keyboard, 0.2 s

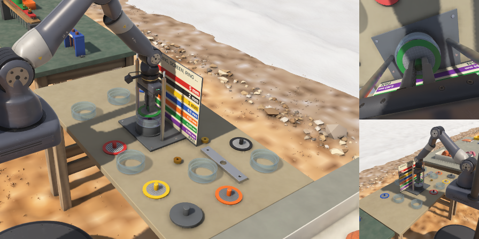R -76 862 1456, 0 100 1, -59 0 81, 15. Base. Camera 975, 3 53 85, 100 -5 0

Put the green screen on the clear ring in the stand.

> f7 x8
